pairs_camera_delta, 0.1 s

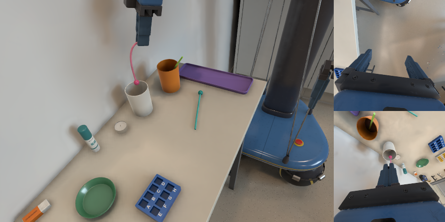R -61 -180 543, -14 75 64, 35 65 -68, 4. L 337 -7 407, 14 68 72, 85 29 -44, 94. Camera 1294, -14 -68 -72

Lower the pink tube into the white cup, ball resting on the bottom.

R: position x=+0 y=+0 z=+0 grip=-4
